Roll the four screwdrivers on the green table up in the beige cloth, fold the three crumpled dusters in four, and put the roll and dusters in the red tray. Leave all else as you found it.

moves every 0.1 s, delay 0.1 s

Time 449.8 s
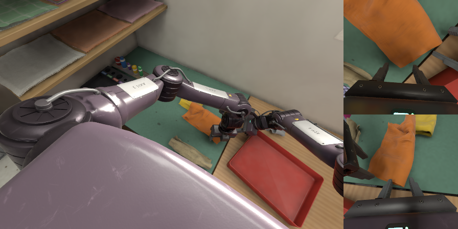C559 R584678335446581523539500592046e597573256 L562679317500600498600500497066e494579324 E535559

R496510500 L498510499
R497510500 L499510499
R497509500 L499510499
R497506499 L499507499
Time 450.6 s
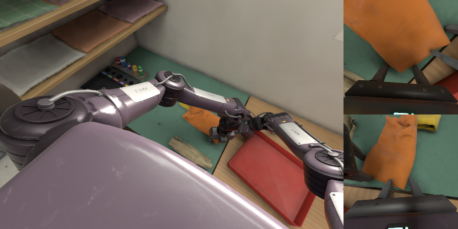C559 R583684336446581523538500593046e589581260 L562685317501600499600499497066e496583322 E535559

hold
hold
hold
R499502499501500499496 L497502500500499501496
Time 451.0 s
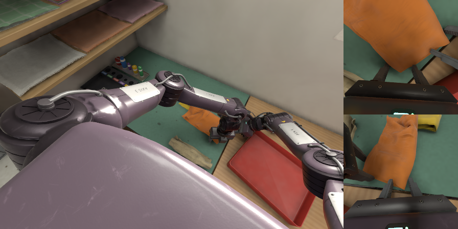C559 R583684336445581522538500593042e588581260 L562685317501600499600499497062e495583322 E535559

hold
R499502500501501499496 L497502500500500501496
hold
R500502500501500499496 L496502500500500502496
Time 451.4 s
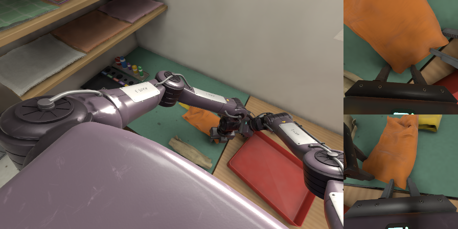C559 R583684336445581522538500593036e588581260 L563685317502600499600498497055e495583322 E535559

hold
R500502501500501498496 L496502500499500501496
hold
R500502501501500499496 L496502500500500502496
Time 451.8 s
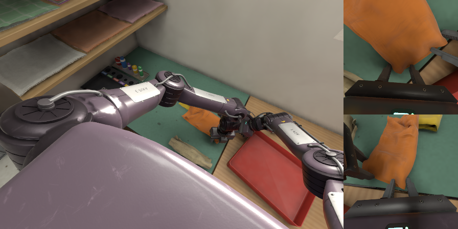C559 R583684336445581521538501593030e588581261 L563685317502600499600498497049e495583322 E535559

L496502500500500502500
R499501500501501499496 L495502500500500501496
hold
R499502500501500498496 L495502500500500502496
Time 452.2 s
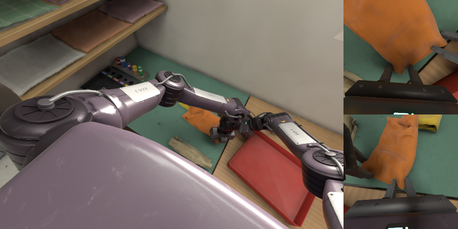C559 R583684336445581522538501593024e588581260 L563685317502600499600498497042e495583322 E535559

hold
R500502501501501499496 L496502500499500501496
hold
R500502501501500499496 L496502501500500501496
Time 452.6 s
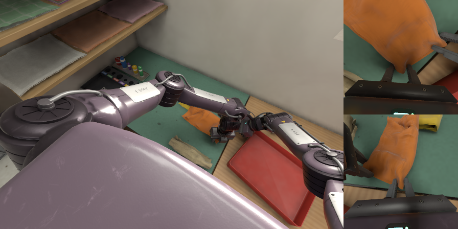C559 R583684336445581522538501593019e588581261 L563685317501600499600499497035e496583323 E535559

hold
R500502501501501498496 L496502501500500502496
hold
R501502502501501499497 L496502500500500501496
